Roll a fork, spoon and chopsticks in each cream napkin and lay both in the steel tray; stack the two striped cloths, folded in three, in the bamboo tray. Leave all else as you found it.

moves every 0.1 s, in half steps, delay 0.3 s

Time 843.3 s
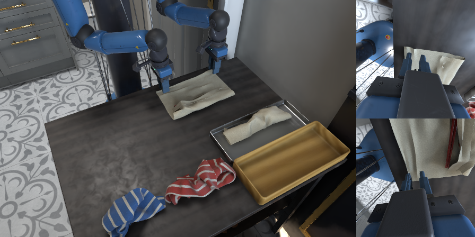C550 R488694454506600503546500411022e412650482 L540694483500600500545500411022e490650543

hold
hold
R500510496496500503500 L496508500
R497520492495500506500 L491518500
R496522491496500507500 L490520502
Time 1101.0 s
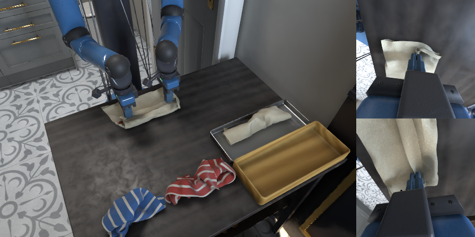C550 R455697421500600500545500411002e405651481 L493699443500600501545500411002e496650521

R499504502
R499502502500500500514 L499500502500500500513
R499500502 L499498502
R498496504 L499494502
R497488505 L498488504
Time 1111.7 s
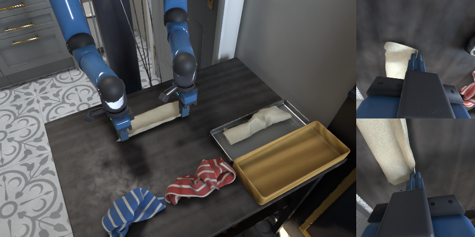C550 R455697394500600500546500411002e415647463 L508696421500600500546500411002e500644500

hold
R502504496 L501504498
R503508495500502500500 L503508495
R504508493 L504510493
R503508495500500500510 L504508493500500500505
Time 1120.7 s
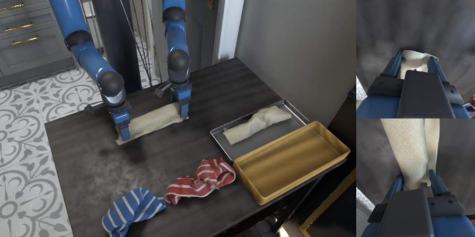C550 R451701404499600500545501411067e410650472 L503701431500600500545500411067e498648511

hold
hold
R500504500502500501497 L498508504504500502497
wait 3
L501510503504500502497
hold
R499504502502500501497 L500508504504500502497
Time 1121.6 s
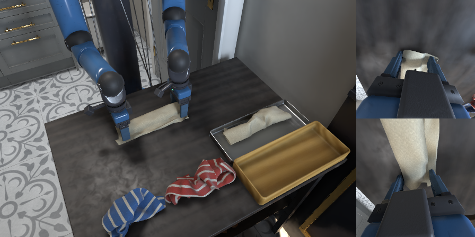C550 R451701404499600501545501411067e410649472 L503700431500600500545500411064e499648510

hold
R500506500502500501497 L498508504504500502497
hold
R499504502502500501497 L498510504502500501497
hold
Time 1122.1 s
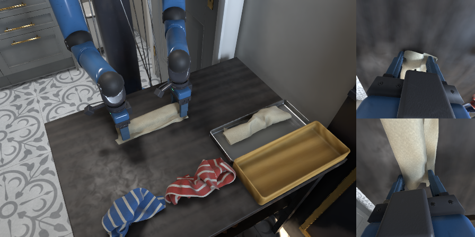C550 R451701404499600501545501411058e410649472 L503700431500600501545501411057e499648510

R499504502502500501497 L500508504504500502497
hold
R500506500502500501497 L500508504504500502497
hold
R499504502502500501497 L498510504504500502497
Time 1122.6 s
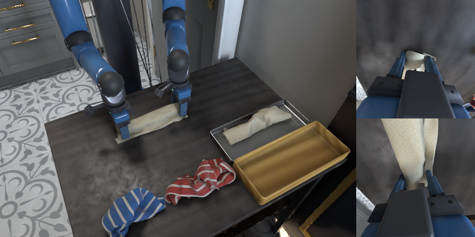C550 R451701404499600501545501411053e410649472 L503701431500600500545500411051e499648511

hold
R500506500502500501497 L498508504504500502497
hold
R499504502502500501497 L500508504502500501497
hold
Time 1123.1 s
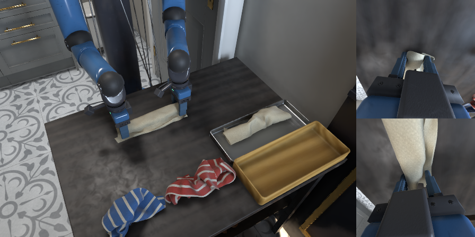C550 R451701404499600501545501411044e410649472 L503700431500600500545500411043e499648510

R499506502502500501497 L499508502504500502497
hold
R499504502502500501497 L500510504504500502497
hold
R500506500502500501497 L500508504502500501497
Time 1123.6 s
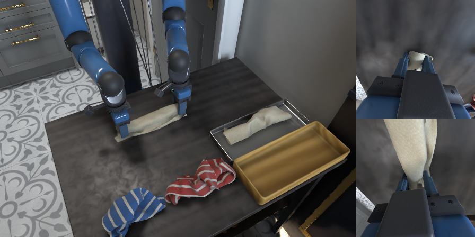C550 R451701404499600501545501411038e410649472 L503700431500600501545501411037e499648510

hold
R499504502502500501497 L498508504502500501497
hold
R500504500502500501497 L499510502504500502497
hold
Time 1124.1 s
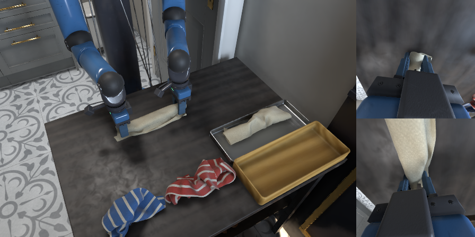C550 R451701405499600501545501411030e410649471 L503700431500600500545500411029e499648510

R500506500500500500497 L500508504502500501497
hold
R499504502502500501497 L498508504504500502497
hold
R500504500502500501497 L501510503502500501497
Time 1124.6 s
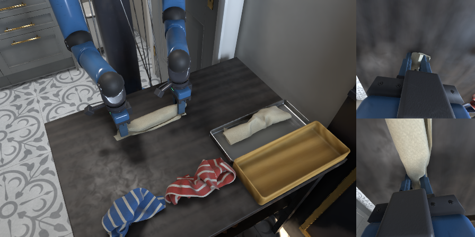C550 R451701404499600501545501411025e410649471 L503700431500600500545500411024e499648510

hold
R499504502500500500497 L498508504502502501497
hold
R500506500502500501497 L500508504502500501497
L500510504
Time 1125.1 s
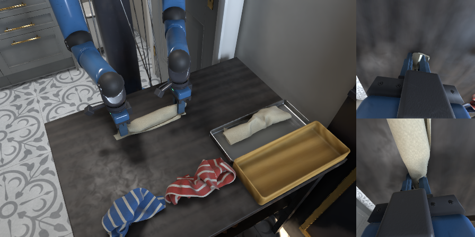C550 R451701405499600501545502411018e410649471 L503700431500600500545501411018e499648510

R500504500500500500497 L498510504504500502497
hold
R500506500502500501497 L499508502
L501508503503500499507
R499504502500500500497
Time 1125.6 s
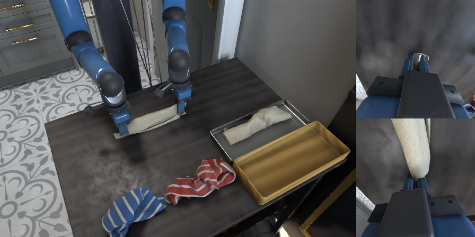C550 R451701405499600501545501411014e410649471 L503700431499600501545501411017e499648510

hold
hold
hold
L499510502
hold
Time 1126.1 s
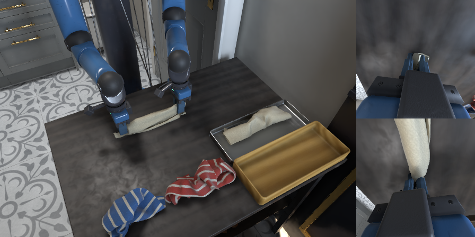C550 R451701405499600501545501411011e410649472 L503700431500600501545501411017e499648510

hold
R500500500 L499504502
R500496500 L499498502500502500500
R501492498 L500492500
R501486498 L500488500
R500486500500500500497 L499486502500500500507
R500488500 L499486502
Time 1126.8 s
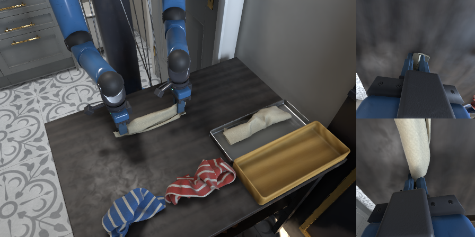C550 R451700405499600501545502411010e410650472 L503700431500600501545501411017e499648510

R500488500 L500488500
R500486500 L501488498499500502507
R500486500 L501486498497500501507
R500488500498500499500 L500486500498500499507
R500490500 L499488502
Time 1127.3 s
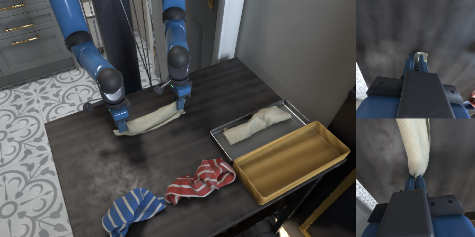C550 R451697404499600501545502411007e410649471 L503697432500600501545501411012e498648510

R499490502 L499490502
R500492500 L500492500
hold
hold
hold
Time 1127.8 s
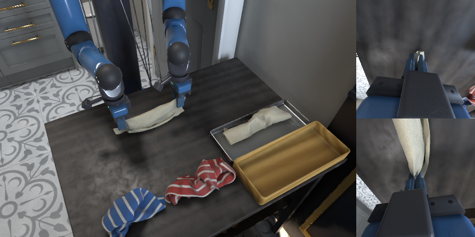C550 R451694404500600500545501411007e410649471 L503694432500600500545500411011e499648510

hold
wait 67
R500494500 L500494500
R500490500498498499500 L502488501498500499500
R500488500 L502486501
R500488500498500499500 L502488501498500499500
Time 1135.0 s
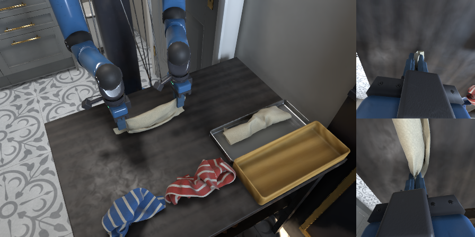C550 R451693404499600501545501411007e410649471 L503693431500600500545501411011e499648510

R500486500 L500488500
R500488500498500499500 L500488500498500499500
R498488499496500498500 L502488501
R498488499 L502488501498500499500
R500488500498500499500 L502490501
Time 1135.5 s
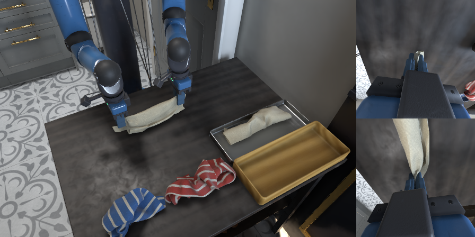C550 R451690404500600499546499411007e410649471 L503690431500600499545499411011e499648510

R500490500 L500492500498500499500
R500494500 L500494500
R500496500 L500496500
hold
R500498500
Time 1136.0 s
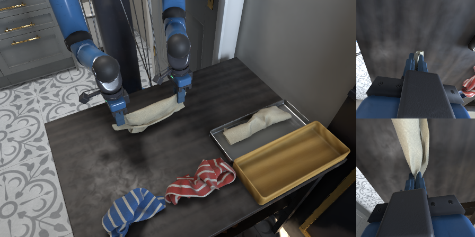C550 R451687404501600497546497411007e410649472 L503687431501600497545497411011e498648511

hold
hold
hold
hold
hold
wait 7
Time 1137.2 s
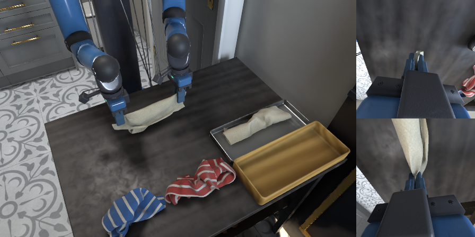C550 R451687404501600497546497411007e410649471 L503687431501600497545497411011e498648511

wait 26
B503500502
B509501507
B517502512
R504502497500500500500 B524504517
B530504521
B532505523
B532504523
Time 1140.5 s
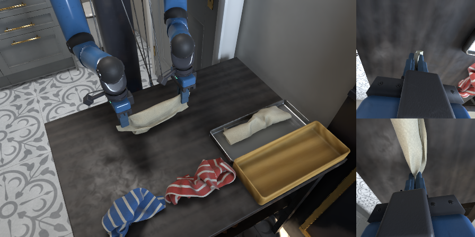C550 R457687401502600497548496412007e413649468 L508687429502600497547496412011e501648509

B530504522
B527504520
B521503515
B513502510
B505501505
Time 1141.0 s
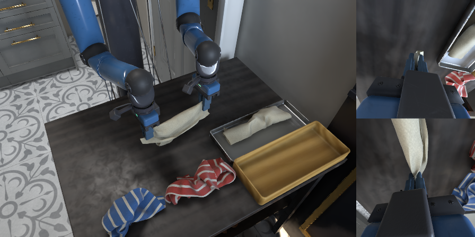C550 R477687389502600497555497416007e428649452 L526687421501600497554497416011e512648500

hold
hold
hold
hold
hold
